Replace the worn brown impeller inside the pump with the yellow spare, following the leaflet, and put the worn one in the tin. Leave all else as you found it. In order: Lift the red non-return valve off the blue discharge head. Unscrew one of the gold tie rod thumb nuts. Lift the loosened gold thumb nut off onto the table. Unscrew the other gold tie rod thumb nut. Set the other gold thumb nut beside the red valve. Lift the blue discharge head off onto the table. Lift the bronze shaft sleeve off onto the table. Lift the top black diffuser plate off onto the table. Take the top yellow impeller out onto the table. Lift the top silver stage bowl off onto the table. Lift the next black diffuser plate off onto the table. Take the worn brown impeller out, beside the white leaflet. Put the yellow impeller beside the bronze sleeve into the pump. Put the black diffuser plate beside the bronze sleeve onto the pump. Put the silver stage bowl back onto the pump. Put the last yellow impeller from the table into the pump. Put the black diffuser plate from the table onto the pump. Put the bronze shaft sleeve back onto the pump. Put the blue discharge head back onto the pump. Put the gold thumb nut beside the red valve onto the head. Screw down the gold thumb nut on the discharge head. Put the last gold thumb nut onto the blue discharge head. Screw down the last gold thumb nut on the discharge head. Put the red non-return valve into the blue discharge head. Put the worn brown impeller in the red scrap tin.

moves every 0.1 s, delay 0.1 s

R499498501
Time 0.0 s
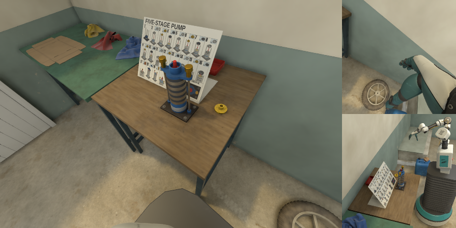C552 R627562250500600500567500574096t515488623i521606624m504606625r487607622l472604602e574493163 E542545

hold
Ri501500500r500489501l500498501
Ri502500500m501500500r500458494l502476507
Ri502500500m502500500r502437467l506446496
Rm502500500r503449447l507439468
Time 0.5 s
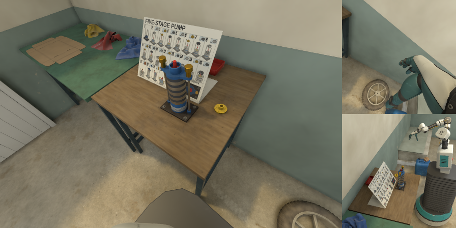C552 R627562251500600500567500574096t515488623i522605624m504606625r487577620l473589608e574493163 E542545

Rr502477457l505461455
Rl501488464
Rr500500496l500500486
Rt500501500i501499500m500499500r500500495l500501494
Rt500512501i500485501m500488500
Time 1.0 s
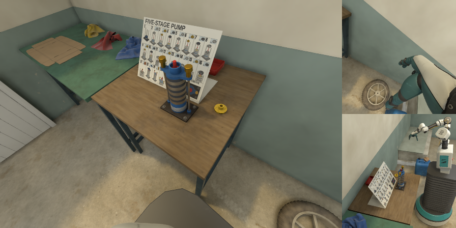C552 R627562251500600500567500574096t515488623i523605624m506606625r490540570l478538563e574493163 E542545

Ri500485501
Rt500514501i500487500m500488500
Rt500512500i500489500m500488500
Rt500513500i500488500m500488500
Rt500513500i500488500m500488500
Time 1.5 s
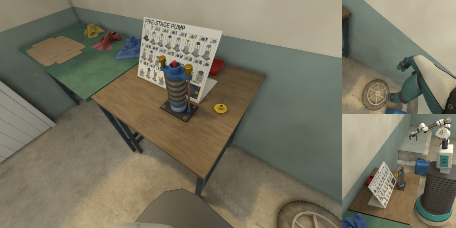C552 R627562251500600500567500574061t515508624i523583625m506586625r490540566l478539560e574493163 E542545

Rt500512500i500488500m500488500
Rt500510500i500488500m500488500
Rt500509500i500495500m500488500
R498498501t500504500i500496500m500495500
R498497501t500503500m500496500
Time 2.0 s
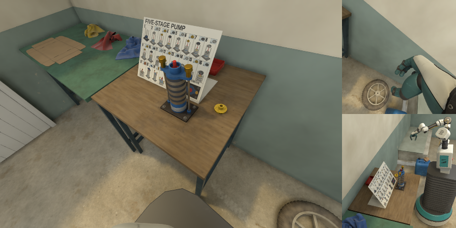C552 R627562251500600500567500574032t515523625i523569625m506570626r490540566l478539560e574493163 E542545

Rt500500499i500499500m500499500
Rt500505499i500497499m500496499r500501499l501501499
Rt500502500i500499500m500499500
Rt500504500i500498500m500498500
R499498501t500507499i500496500m500497499r500500497l500500498
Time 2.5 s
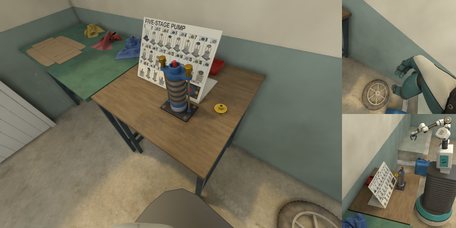C552 R627562251500600500567500574025t515526624i523567625m506566625r490540566l479540559e573492163 E542545

R498495501t500500501i500501500m500501500r500500501l500499500
R498490501r500500501e501494497
R498483500t500496501e501487497
R499477500l500500501e500480498
R498475501500500500500e498476501
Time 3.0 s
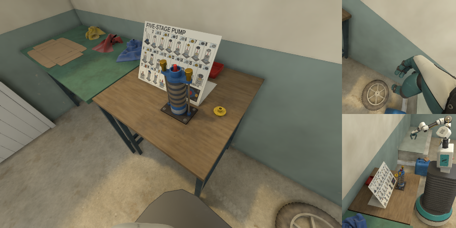C551 R628561252500600500567500574026t515527625i523567625m506567625r490540566l479539559e573493165 E542545

R499472501e495472503
R499470501e494470504
R499472501e496472503
R499475502e499475502
R500476502e500476501
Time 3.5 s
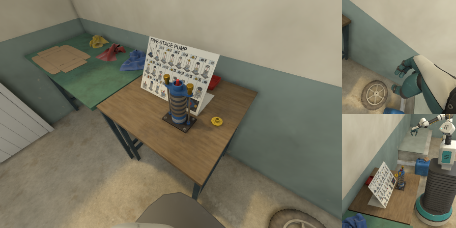C549 R632561256500600500568500574026t515526625i523567625m506567625r490540566l478539560e573490172 E542545

R500476502e500477501
R499475502e499476501
R499475502e500476501
R499475501e501476500
R500476501e502477500
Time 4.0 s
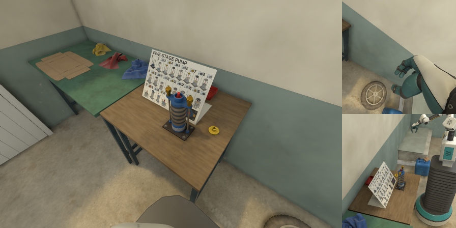C547 R635562259500600500568500574026t515526625i523567625m506567625r490540566l478539560e574489179 E542545

R500476502e501477500
R500476502e501477500
R499477502e502478499
R499477502e502478500
R500477502e503479499
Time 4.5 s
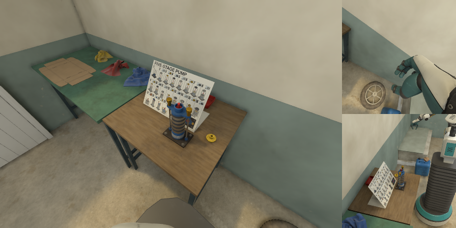C546 R638564262500600500568500574026t515526625i523567625m506567625r490540566l478539560e576488183 E542545

R500476502e502478499
R500477502e502479499
R500478502e503480499
R500479502e504481498
R499481502e506483496
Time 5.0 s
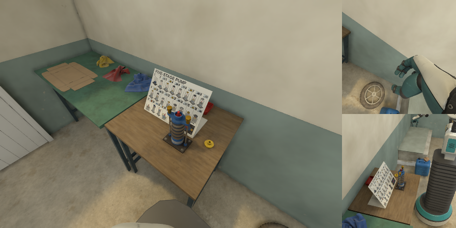C546 R639564263500600500568500574026t515526625i523567625m506567625r490540566l478539560e576488186 E542545

R499486502e508487494
R499492501e507494495
Re505500496
hold
hold
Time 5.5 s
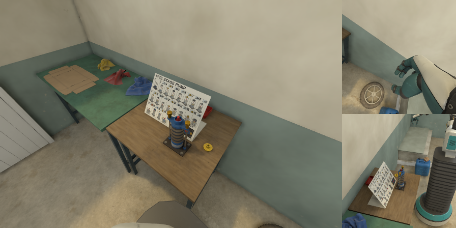C545 R640567264500600500568500574026t515526625i523567625m506567625r490540566l478539560e578488186 E542545

hold
hold
R499498502
B499503505
B496510515
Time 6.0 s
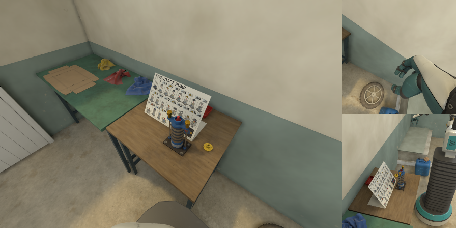C545 R639566264500600500568500574026t515526625i523567625m506567625r490540566l478539560e578488186 E542545

B493518528
B489526540
B486533550
B484539559
B482542566
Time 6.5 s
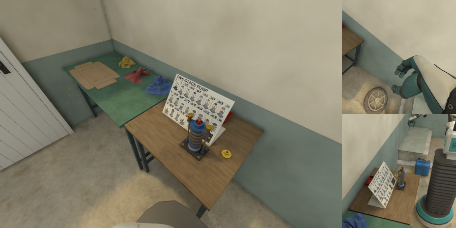C545 R639566264500600500568500574026t515526625i523567625m506567625r490540566l478539560e576487186 E542545

B479546572
B478549576
B477550578
B477550579
B477549578
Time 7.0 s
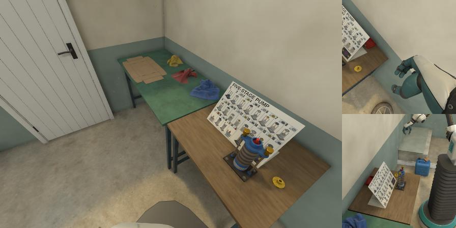C546 R639566264500600500568500574026t515526625i523567625m506567625r490540566l478539560e579488181 E542545

B478547575
B480544570
B483540563
B488539559
R523511499500501502500 B492530547
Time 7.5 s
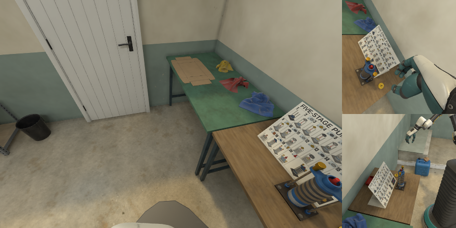C546 R644563262502600500568498574026t515526625i523567625m506567625r490540566l478539560e591489180 E542545

B494520535
B495511521
B496505508
hold
hold
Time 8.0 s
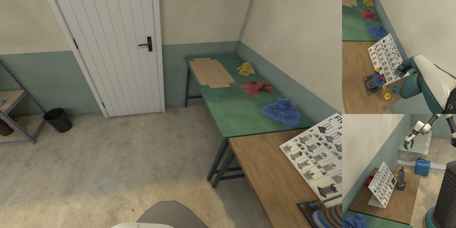C546 R639566263500600500568500573026t515526625i523567625m506567625r490540566l478539560e578488183 E542545

hold
hold
hold
hold
hold
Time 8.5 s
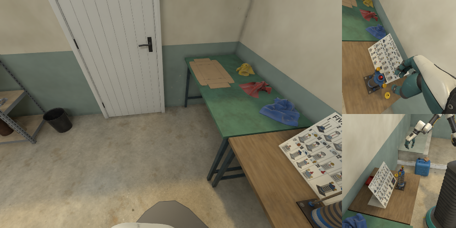C545 R640567263500600500568500573026t515526625i523567625m506567625r490540566l478539560e578488185 E542545

hold
hold
hold
E499500
E488499
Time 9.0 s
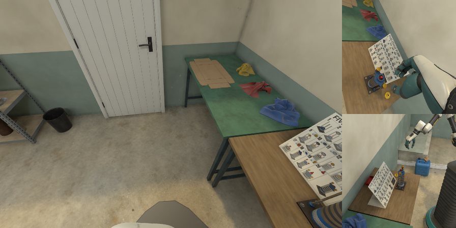C545 R640566263500600500568500573026t515526625i523567625m506567625r490540566l478539560e578488185 E542545

E465498
E434497
E402495
E375494
E355492
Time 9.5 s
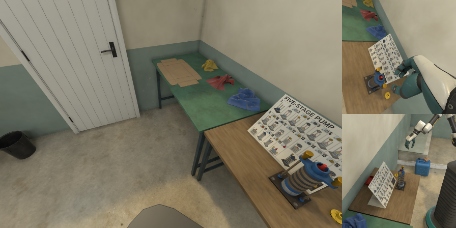C545 R624566302500600500544500590026t515526625i523567625m506567625r490540566l478539560e588488209 E526544

E343492
E341492
E348492
E364493
E389494
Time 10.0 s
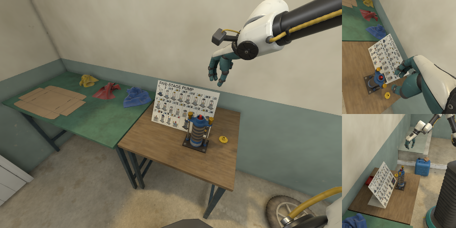C542 R531567371500600500465500594026t515526625i523567625m506567625r490540566l478539560e574489281 E479542

E419496
hold
hold
hold
hold
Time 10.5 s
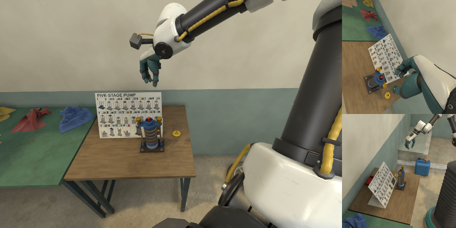C541 R480568373500600500435500576026t515526625i523567625m506567625r490540566l478539560e552489303 E459541

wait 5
R500498500
R502497501
R504496503501499500500
R506495504502499501500
R508495506502499501500
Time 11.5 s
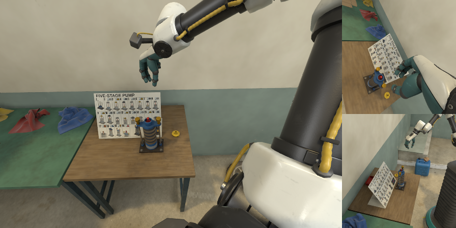C541 R481567374500600501434499575026t515526625i523567625m506567625r490540566l478539560e555491304 E458541

R509495507502499501500
R510495508502499500500
R512495509502499500500
R513495510503499501500
R514496511503498501500
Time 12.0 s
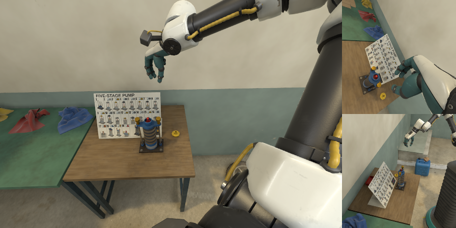C541 R487565379499600504433496574026t515526625i523567625m506567625r490540566l478539560e564498308 E458541

R516497512503498501500
R517498514504499501500
R518499514504499501500
R518501515504499500500
R518503515504500500500
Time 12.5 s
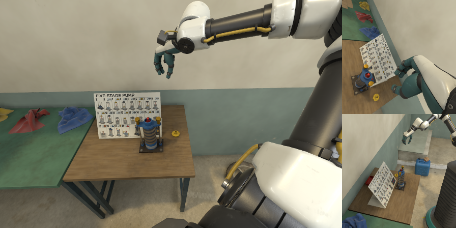C541 R494565385496599509431491572026t515526625i523567625m506567625r490540566l478539560e575510311 E458541

R517505515504500501500
R517507515503500501500
R516510516503500501500
R515512516503500500500
R512515514503500500500
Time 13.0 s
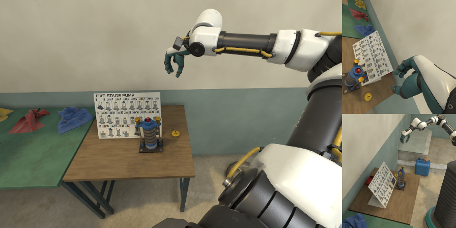C541 R504568393495599515431485571026t515526625i523567625m506567625r490540566l478539560e584531316 E458541

R510517514502501500500
R507519513
R505521512501501500500e494556510
R502522510e488564511
R497524509
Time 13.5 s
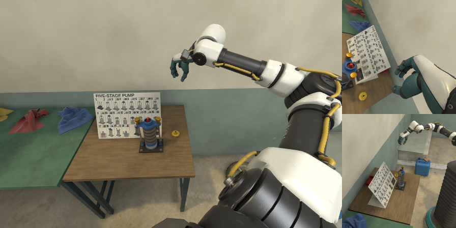C541 R509578401494598518432483571026t515526625i523567625m506567625r490540566l478539560e586555321 E458541

R495525507500500499500
R491526505499500499500
R487524503498500499500
R483524501498499499500
R481523499498499499500
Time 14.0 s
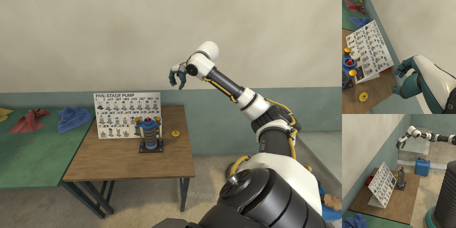C541 R506591404494598517432484571026t515526625i523567625m506567625r490540566l478539560e574582325 E458541

R479522498498499499500
R477520496497498499500
R475519493497498498500
R474517492497497498500
R473515490496497498500
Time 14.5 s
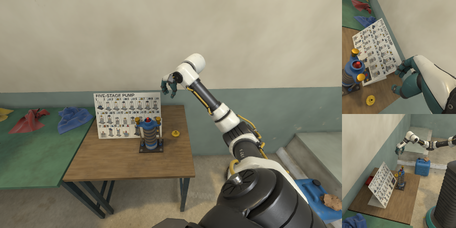C541 R496603403496599512430488570026t515526625i523567625m506567625r490540566l478539560e557599327 E458541

R473512489496497499500
R473510489497497499500
R474509488497497499500
R475507488497497498500
R478505488498497498500
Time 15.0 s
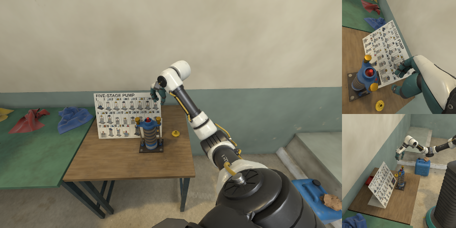C541 R482610398498600505425495567026t515526625i523567625m506567625r490540566l478539560e535609326 E458541

R479503488498497499500
R482502489498497499500
R484501490498497499500
R486500491
R489500492499498500500
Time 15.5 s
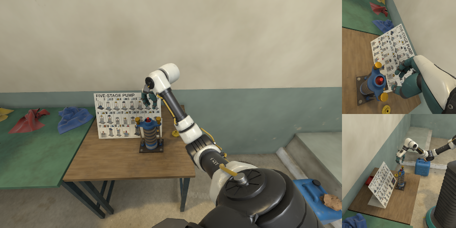C541 R473612394500600501422499563026t515526625i523567625m506567625r490540566l478539560e526611324 E458541

R492499494
R495498495
R498498497
hold
hold
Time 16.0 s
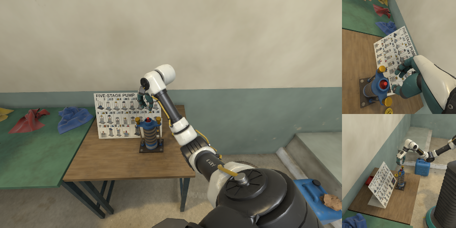C541 R470613391500600500421499562026t515526625i523567625m506567625r490540566l478539560e522612323 E458541

hold
hold
R500498498
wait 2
R500507496500498499500
R499517495500495499500
R499529494499494500500
R499535495499494500500
R500533496500496500500
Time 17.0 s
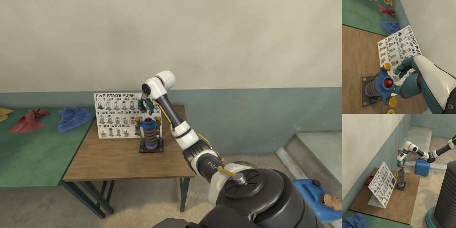C541 R470622390500600499418500557026t515526625i523567625m506567625r490540566l478539560e524615321 E458541

R499524497
R499512498
hold
R500499499
hold
hold
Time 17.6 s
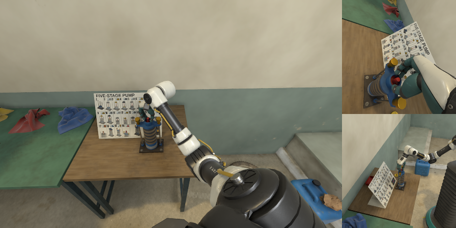C541 R469631390500600500416500554026t515526625i523567625m506567625r490540566l478539560e526619317 E458541

Rt500506500i500495500m500495500
hold
Rt500506500i500495500m500495500
Rt500505500i500495500m500495500
Rt500505500i500495500m500495500
Rt500505500i500495500m500495500
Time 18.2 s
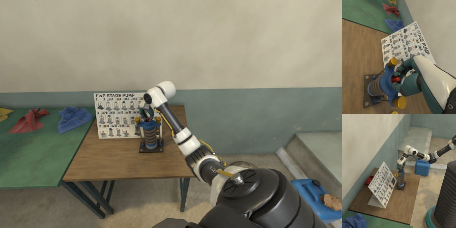C541 R469631390500600500416500555014t515533625i524561625m506561625r490540566l478539560e526619317 E458541

Rt500505500i500495500m500495500
Rt500501500i500495500m500495500
R500498498t500503499i500499499m500499499
Rt500508497i499498499m500498498r500500499l501500499
Rt501513495i499497498m500496497r500500497l501500497
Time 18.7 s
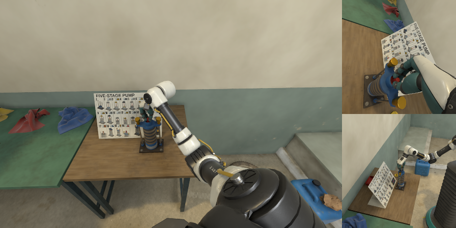C541 R469631390500600500416500554006t515535625i524556626m506556626r490540566l478539560e526619317 E458541

Rt501512496i499495498
R500493498r500500497l501500497
R500485498t500509497r500500497l501501497
R498476497500497500500
R496470494500492500500m500494498r500500497l500500498
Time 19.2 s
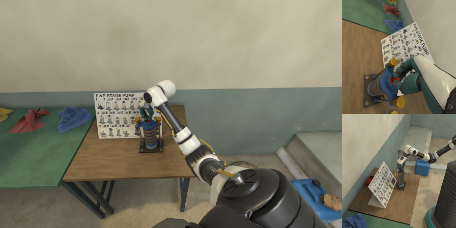C541 R469629389500600500416500555004t515538624i524556625m506557625r490540562l479539556e526618318 E458541

R490475486500488500500t501510497r500500497l500500498
R482488475500484500500
R475504465500483500500r500501497l500501498
R472517461500485500500
R471526461500487500500
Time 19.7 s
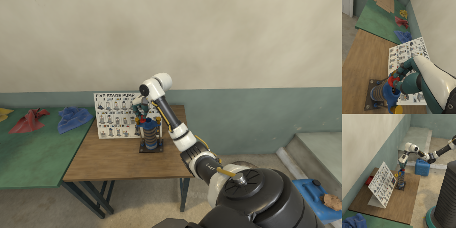C541 R463621381500600500407500536004t516538624i524556625m507557626r490540558l479540553e521617319 E458541

R472533464500488500500
R473536469500490500500r499501499l500501499
R474540473500492500500
R474542476500494500500
R475544478500496500500r500502499
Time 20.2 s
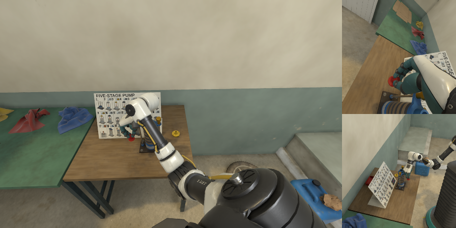C541 R449638365500600500401500517004t516538624i524556625m507557626r490542556l478541551e510626304 E458541

R476545480500496500500
R477545483500496500500
R478547484500496500500
R478548484501496500500
R480546485501497501500
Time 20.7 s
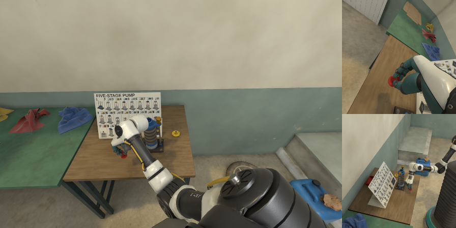C541 R437662356501600499400501509004t516538624i524556625m507557626r490543556l478541551e502630292 E458541

R485542488
R491534493
R496523496
R499511499
R500504499
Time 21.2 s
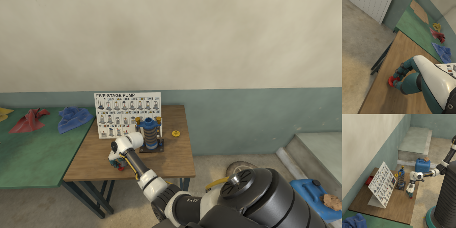C541 R430682352500600499400500507004t516538624i524556625m507557626r490543556l478541551e499630287 E458541

hold
hold
Rt500507498i499497499m499496498
Rt500503499i500499499m500498499
Rt500499500i500501500m500501500
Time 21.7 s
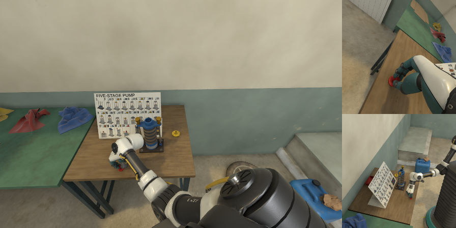C541 R430683352500600500400500507004t516538624i524556625m506557626r490543556l478541551e499630287 E458541

Rt500497500i500503500m501504500
Rt500495500i500505500m500505500
Rt500484500i500517500m500517500r500498504l500500503
Rt500486500i500514500m500514500l500499503
Rt499491500i500509500m500509500r500498507l501498506
